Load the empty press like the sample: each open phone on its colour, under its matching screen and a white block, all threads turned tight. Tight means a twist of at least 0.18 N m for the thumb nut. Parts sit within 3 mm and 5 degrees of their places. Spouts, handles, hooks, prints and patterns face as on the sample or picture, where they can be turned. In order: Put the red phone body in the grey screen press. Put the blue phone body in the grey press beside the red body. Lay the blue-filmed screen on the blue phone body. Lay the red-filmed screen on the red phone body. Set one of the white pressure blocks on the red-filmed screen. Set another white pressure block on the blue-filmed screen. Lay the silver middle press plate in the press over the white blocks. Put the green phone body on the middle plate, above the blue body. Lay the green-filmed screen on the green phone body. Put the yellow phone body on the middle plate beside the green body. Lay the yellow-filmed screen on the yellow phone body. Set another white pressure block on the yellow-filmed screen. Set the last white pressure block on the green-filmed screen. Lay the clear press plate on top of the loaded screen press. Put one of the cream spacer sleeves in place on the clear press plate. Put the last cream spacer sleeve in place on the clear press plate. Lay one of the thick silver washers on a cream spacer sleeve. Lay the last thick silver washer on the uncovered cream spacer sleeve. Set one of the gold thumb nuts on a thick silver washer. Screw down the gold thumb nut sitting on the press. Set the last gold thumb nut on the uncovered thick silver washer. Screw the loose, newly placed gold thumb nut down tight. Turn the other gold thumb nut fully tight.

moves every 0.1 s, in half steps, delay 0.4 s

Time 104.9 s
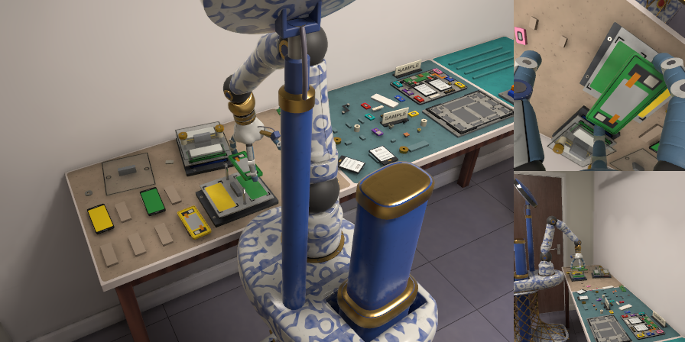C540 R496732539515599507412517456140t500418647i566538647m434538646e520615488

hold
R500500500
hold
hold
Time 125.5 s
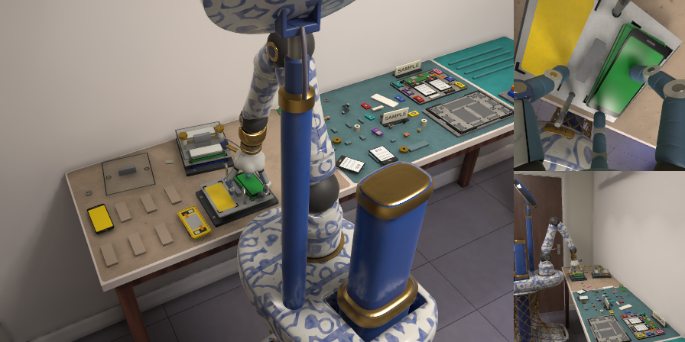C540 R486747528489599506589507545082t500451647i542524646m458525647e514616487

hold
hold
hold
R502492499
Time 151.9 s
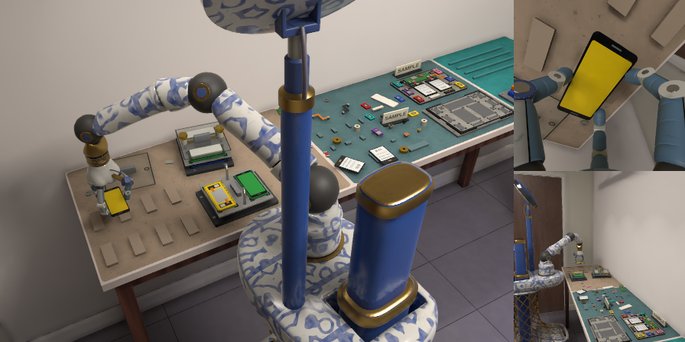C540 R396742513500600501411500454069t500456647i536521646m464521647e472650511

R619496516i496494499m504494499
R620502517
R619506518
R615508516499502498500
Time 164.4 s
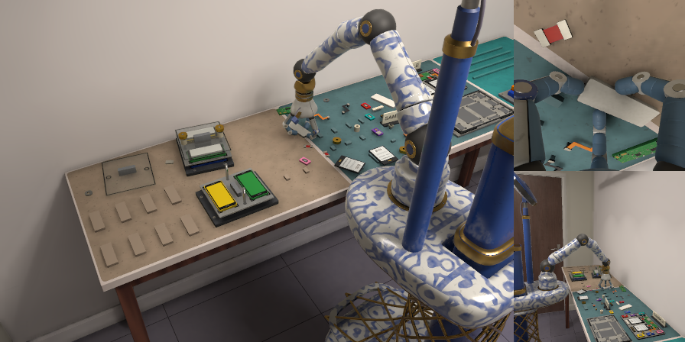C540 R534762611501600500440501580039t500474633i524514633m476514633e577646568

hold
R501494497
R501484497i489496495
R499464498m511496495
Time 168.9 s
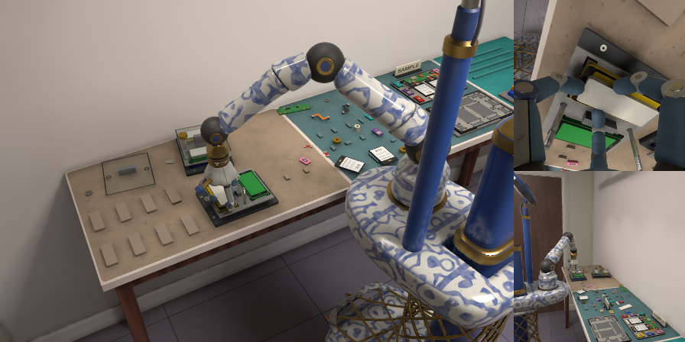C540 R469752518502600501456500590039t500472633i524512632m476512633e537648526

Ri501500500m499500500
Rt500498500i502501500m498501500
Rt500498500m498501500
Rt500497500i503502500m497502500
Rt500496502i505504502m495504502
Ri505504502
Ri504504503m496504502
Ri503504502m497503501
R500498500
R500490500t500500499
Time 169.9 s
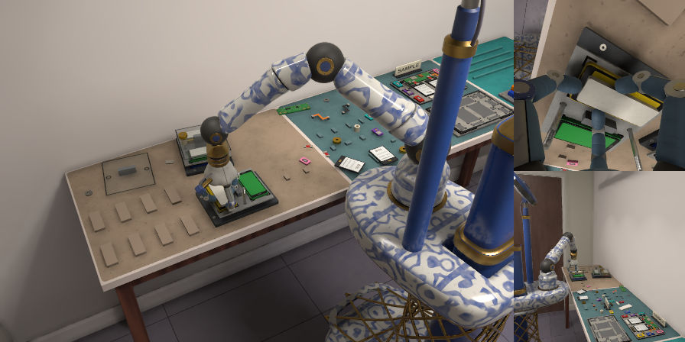C540 R469751518502600501456500590047t500468633i527514633m472515633e537647526

R505470504500498500500t500501499m501500500
R513442511i499499500
R533426528i498498499m502499499
R556422550500498500500
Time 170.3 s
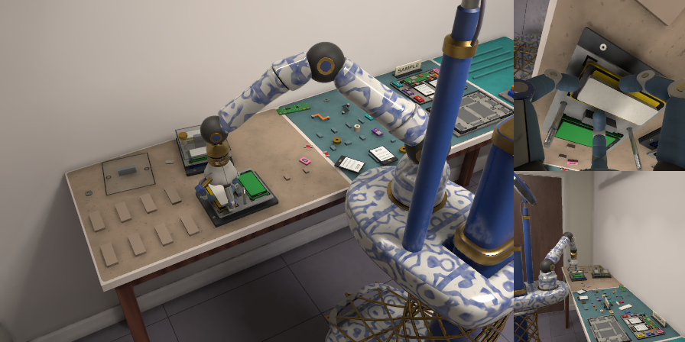C540 R469750518502600501456500590054t500466635i530518635m469518635e538647526

R574428567500496500500
R584442577499494498500
R591456581499494498500
R592466583499496498500
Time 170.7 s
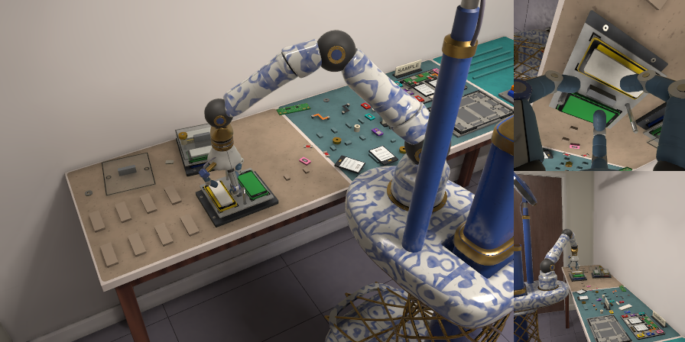C540 R476736524502600501454500589051t500467634i529517634m471517634e548637528

R595470585499496498500
R594476586501494497500
R595482585501494497500
R596484587499494498500
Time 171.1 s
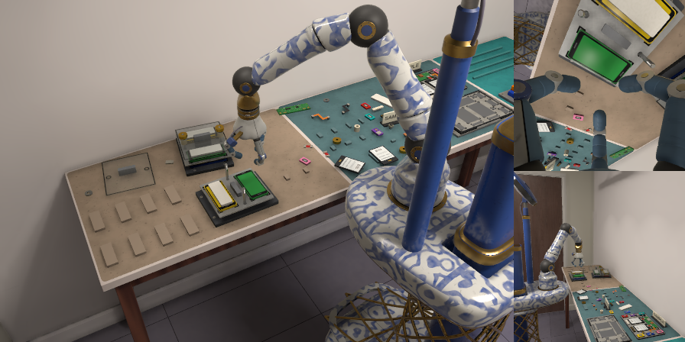C540 R495725541501600501451500587051t500467634i529517634m471517634e566625531

R597486589500496500500
R596490587502496499500
R596494587501494497500
R596498587501494497500
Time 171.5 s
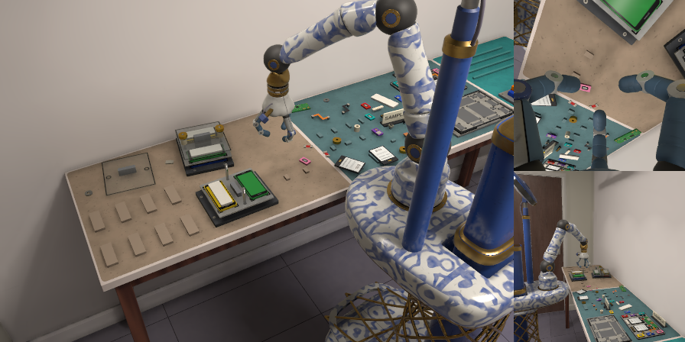C540 R516721560501600500447501585051t500467634i529517634m471517634e580619530

R595500585502496499500
R596500587500496500500e529504525
R596504587499494498500e529508532
R595508585501494497500e523510535
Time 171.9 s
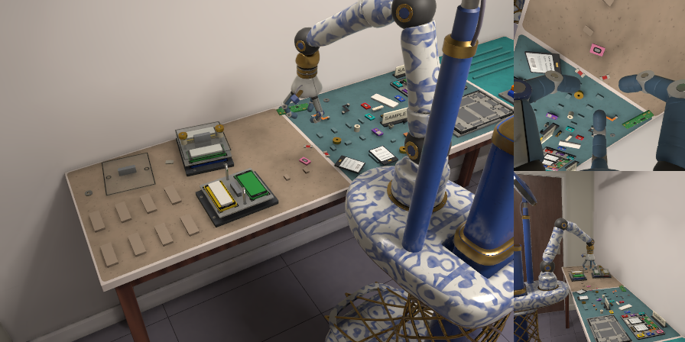C540 R537720579501600500444501583051t500467634i529517634m471517634e589617530

R595510585502496499500
R595512585502496499500
R595516585502494499500
R595518585502494499500
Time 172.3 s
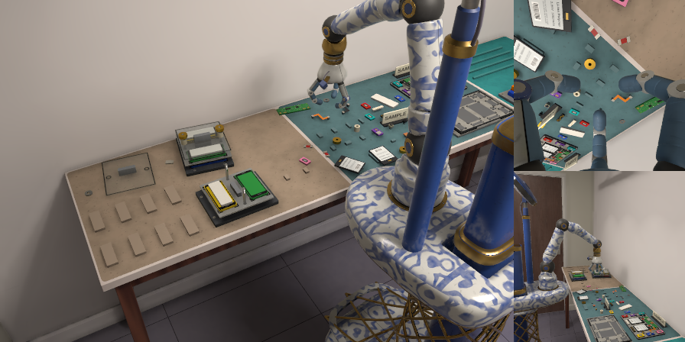C540 R559720598501600499440501580051t500467634i529517634m471517634e595619537

R594522583502496499500
R592526583500496500500
R592532583500496500500
R592538583502494499500
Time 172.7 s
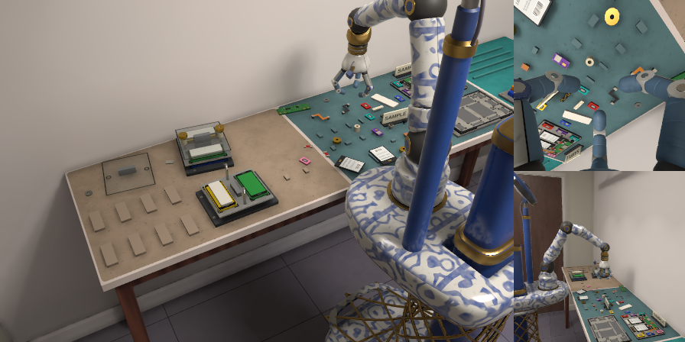C540 R580724617500600499437501578051t500467634i529517634m471517634e601624548

R590546579
R586556576502496499500
R574568567502496499500
R559580555
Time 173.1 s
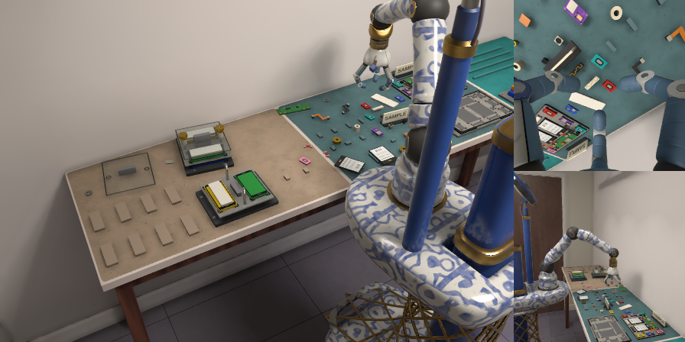C540 R600731635500600498434501575051t500467634i529517634m471517634e608634562

R539576538502498499500
R518558520
R504532507
R498512501
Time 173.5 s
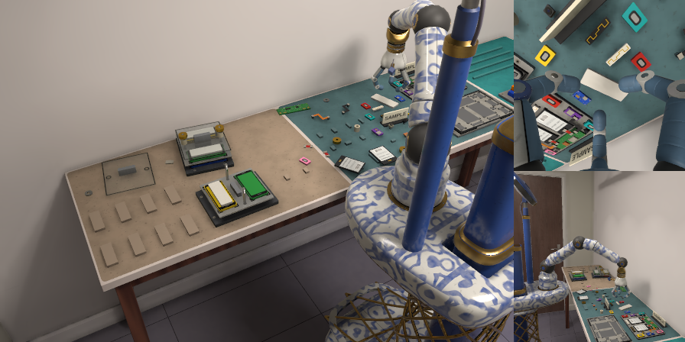C540 R617745649500600498432502573051t500467634i529517634m471517634e616651576

R498502501503500501500
hold
hold
hold
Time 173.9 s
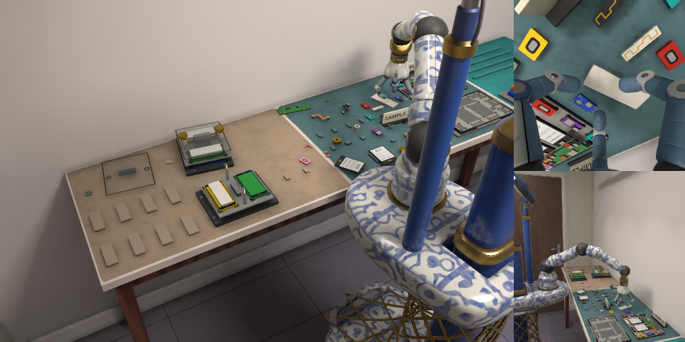C540 R620754652500600498432501573051t500467634i529517634m471517634e617657579

R497510499
R496522497
R497532499
R498534501
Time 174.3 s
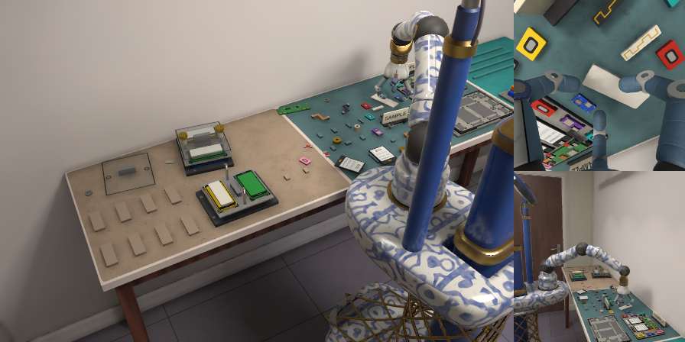C540 R619754652500600499432500573051t500467634i529517634m471517634e617657579

R500528500
R500518500
R499508498
hold
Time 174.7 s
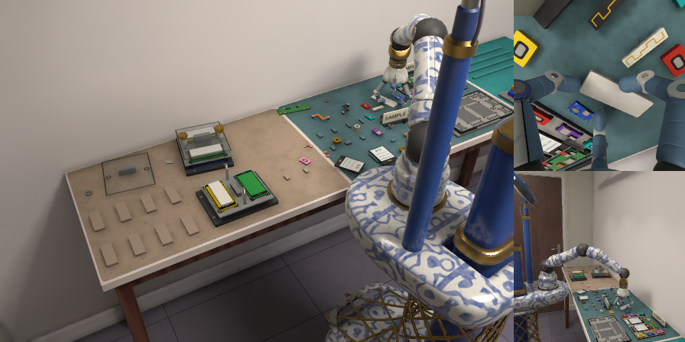C540 R619760652500600499432501573051t500467634i529517634m471517634e617660581

hold
R500504500t500501499i498498499m503498499
Rt500507499i493495499m508495499
Rt500511499i490494499m511493499
Ri490495500
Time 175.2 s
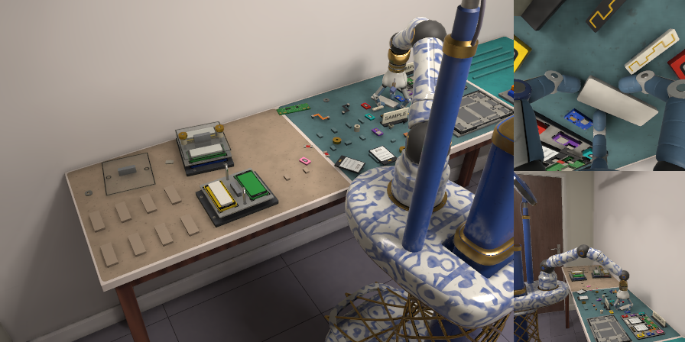C540 R619762652500600499432500573050t500467634i528517634m471517634e617661581

Rt500496501i499500499m501499499
Rt500498498i495498496m505497496
Rt500501497i492496494m508496494
Rt500504498
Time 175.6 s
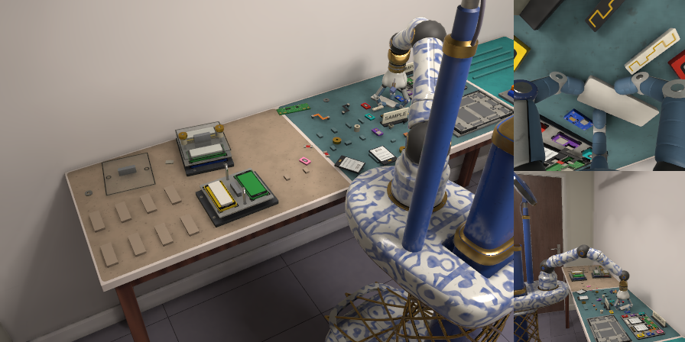C540 R619762652500600500432500573039t500473634i524514634m476514634e617661581

hold
R500492500
R499482498t500503499
R494462494
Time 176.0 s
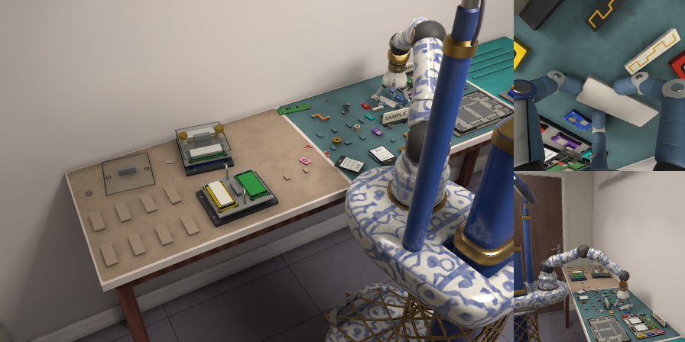C540 R619762652500600499432500573040t500471632i524513632m476513632e617661581

R484444486
R461436464500502500500e486438465
R438438440499504498500e476422451
R424448425499506498500
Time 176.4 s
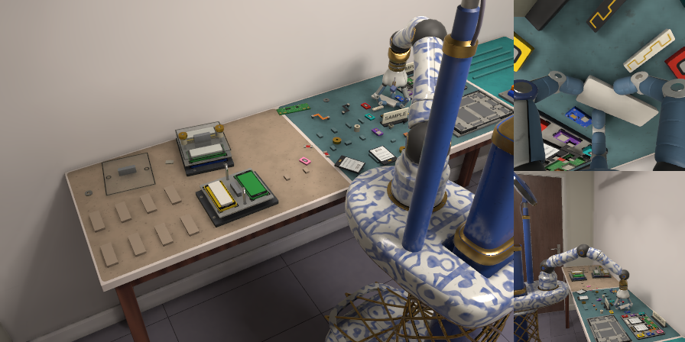C540 R618758652500600499432501573040t500471632i524513632m476513632e617658580

R414460419498506501500
R412470416498504501500
R414476415498506501500
R411480414498506501500
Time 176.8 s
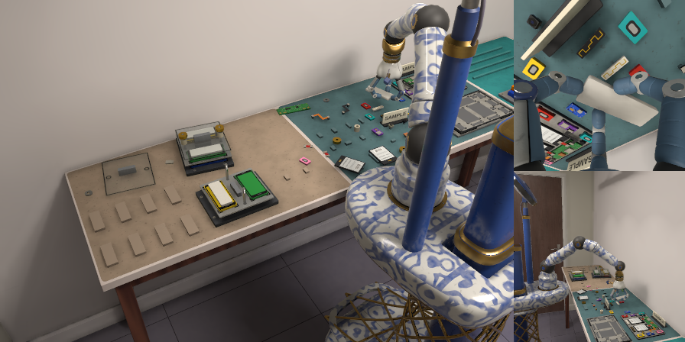C540 R606745640501600500434501575040t500471632i524513632m476513632e611642570

R411482414498506501500
R410486412498506501500
R411490414498506501500
R411492414498506501500
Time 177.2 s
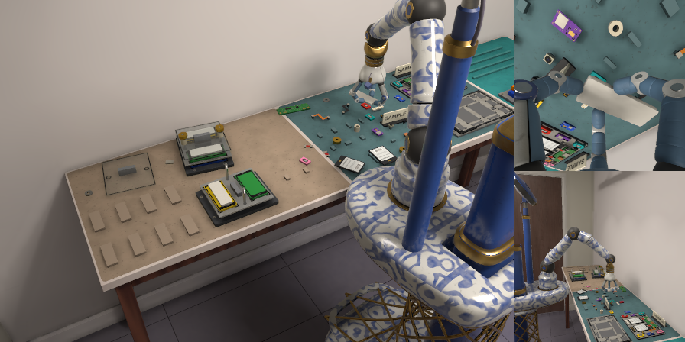C540 R587740621501600500437500578040t500471632i524513632m476513632e602630557

R411492414498506501500
R411494414498506501500
R410496412498504501500
R411498414498504501500
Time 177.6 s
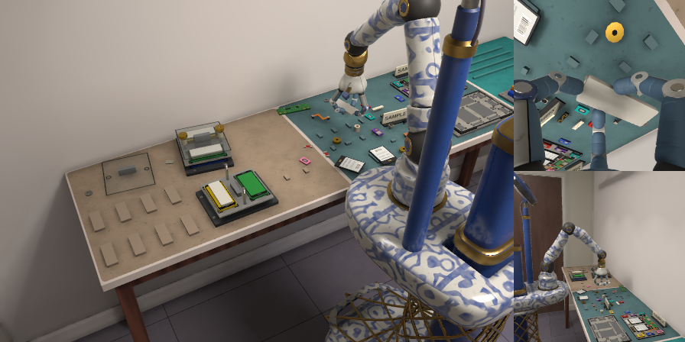C540 R568737602501600500441500581040t500471632i524513632m476513632e594623545

R410500412498506501500
R411500414498506501500
R413502413498506501500
R413504413498506501500
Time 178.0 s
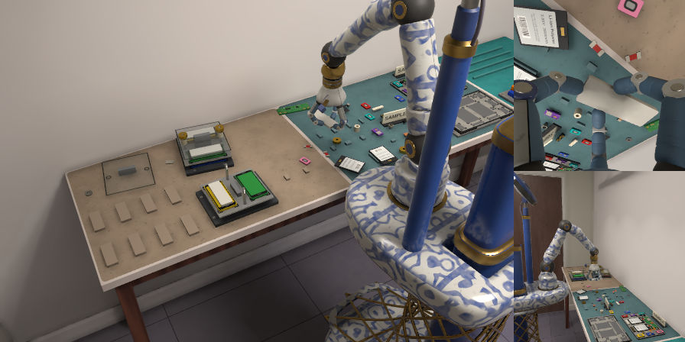C540 R548737583501600500444500583040t500471632i524513632m476513632e588620537

R411504414498506501500
R411508414499506503500e459512495
R413510413499506503500m509498497
R415512414498506501500
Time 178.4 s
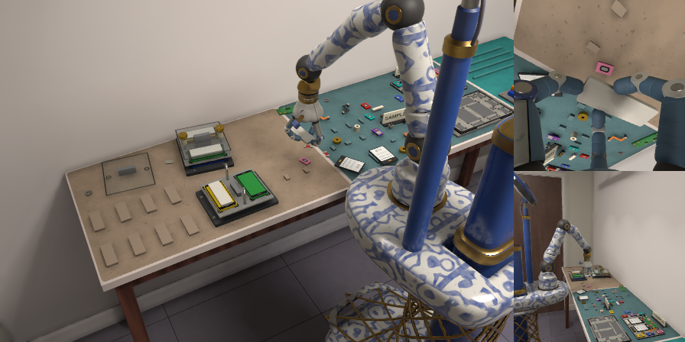C540 R529737563502600500448501585040t500471632i524513632m476513632e580620532

R414516415500504500500
R418520419501504502500m509498496
R432524432499504503500
R454524452498504501500
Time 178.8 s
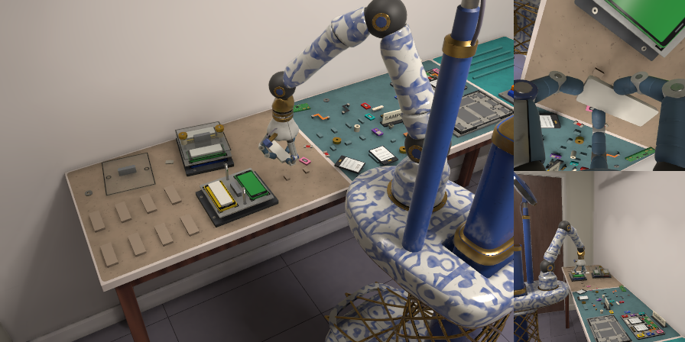C540 R509739544502600500452501588040t500471632i524513632m476513632e569624530

R475522475
R491514491i491498497
R497504499
hold
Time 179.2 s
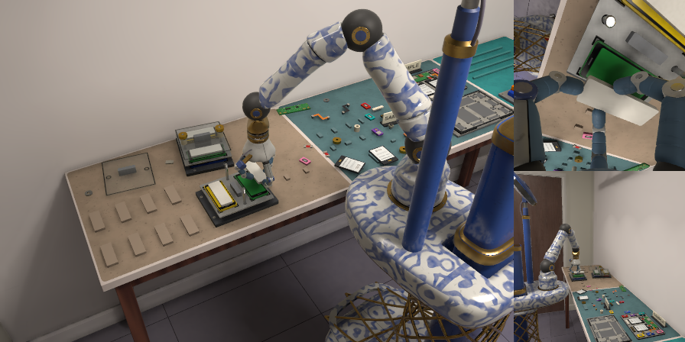C540 R494744529502600500455501589040t500471632i524513632m476513633e556630527

hold
hold
R499510507499502503500i491498496
R498522513500504504500
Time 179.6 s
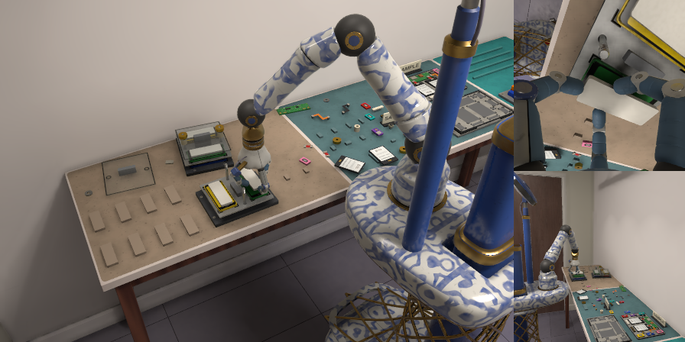C540 R493746528502600500455501589040t500472632i524513633m476513633e554631527

R498526510501502502500
R499522503
R500512500
hold
hold
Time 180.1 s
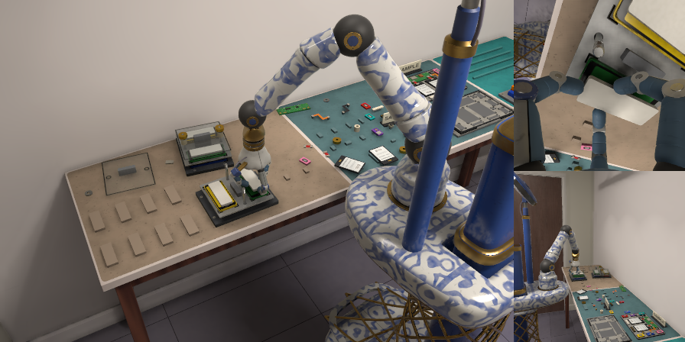C540 R492750530500600500457500590040t500472632i524513633m476513633e553633528

R499500498
hold
R501498497
hold
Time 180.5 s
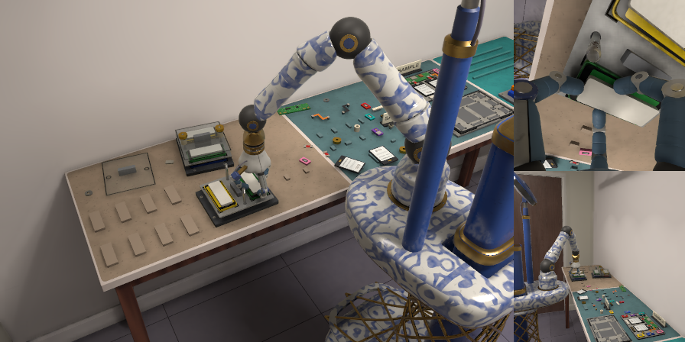C540 R492752530500600500456500590040t500472632i524513632m476513632e552634528

R500500500
hold
Rt500502499i493498497m507498497
Rt500501500i498499499m502499499
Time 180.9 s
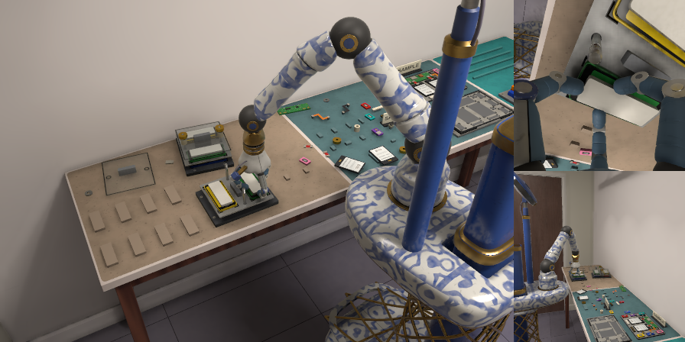C540 R492752529500600500456500590040t500472632i524513632m476513632e552633528

Rt500499500i501500500m499500500
Rt500498500i501501500m499501500
Rt500498500i502501500m498501500
Rt500497500i502502500m498502500
R500498500t500498500m498501500
R500492500
R501482502m499501500
R499458512
R499438528t500501500
R496436561500502500500i500501500
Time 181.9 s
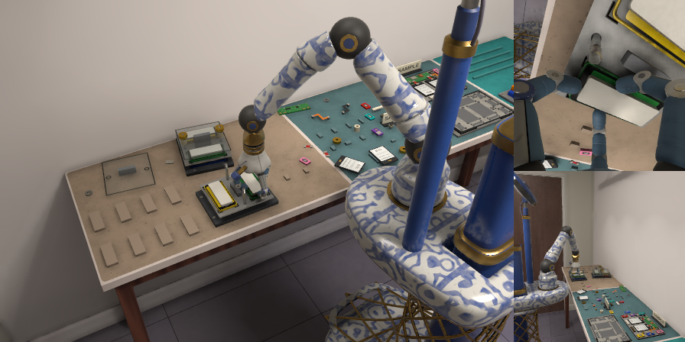C540 R492751529500600500456500590046t500468633i527515633m474515633e552633528

R494442594500504500500
R491456616500506500500
R492470622499506498500
R492480625499506498500
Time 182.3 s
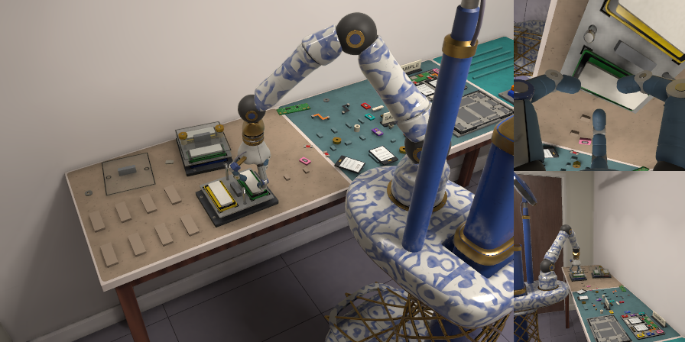C540 R492741534500600500457500590047t500468633i527515633m473516633e558630529

R492486625502506499500e495534555
R494490625503506501500
R493494624501506502500
R492498625501506502500
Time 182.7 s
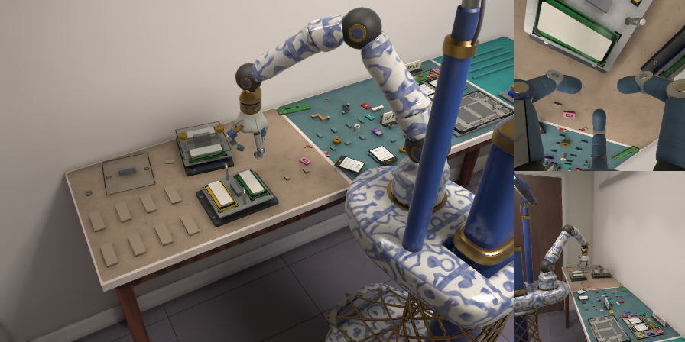C540 R490732559500600499460501592047t500469633i527516633m473516633e558633539

R492502625502506499500
R492504617502506499500
R492506604503506501500
R495508575
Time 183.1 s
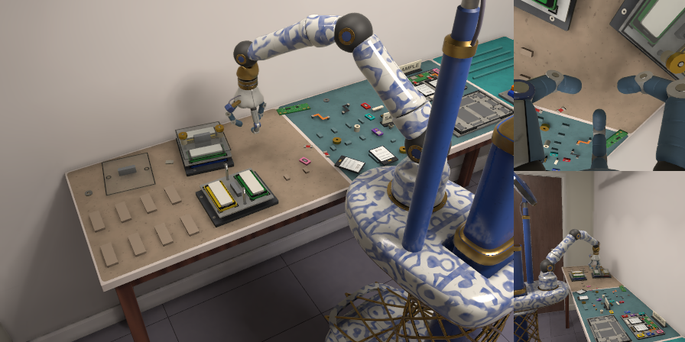C540 R488730587500600499465501594047t500469633i527516633m473516633e556644552

R497508545503502501500
R497504520
hold
hold
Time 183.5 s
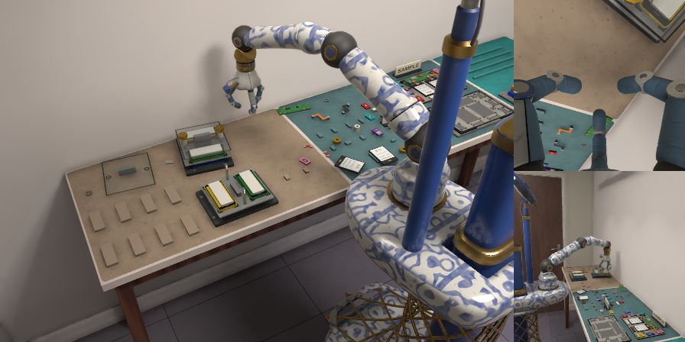C540 R487731611501600499469501595047t500469633i527516633m473516633e550663562

hold
R500500500
hold
B500504500
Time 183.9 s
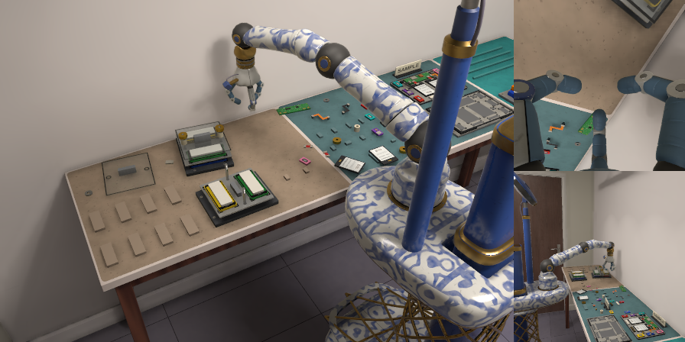C540 R486732615500600500469500595047t500469633i527516633m473516633e549666563

B501510500
B502516500
B503523500
B504529500
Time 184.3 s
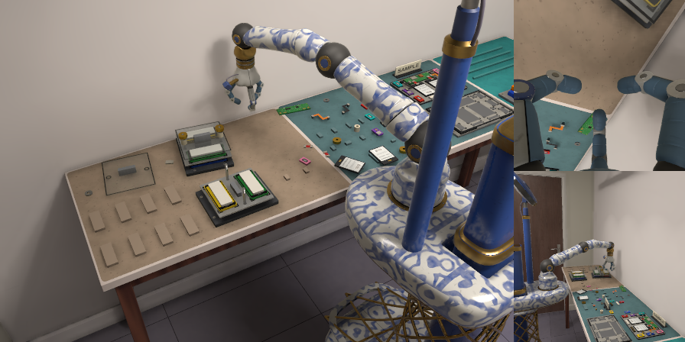C540 R486732615500600500469500595047t500469633i527516633m473516633e548666563

B505535500
B505540500
B506545500
B507549500
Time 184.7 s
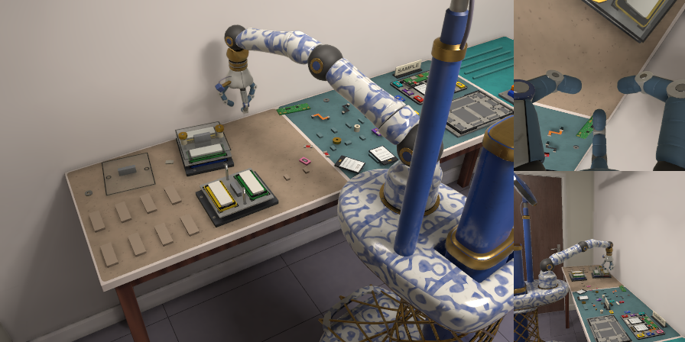C540 R478732610500600500469500595047t500469633i527516633m473516633e540666558

B507552500
B507555500
B507557501
B507558501
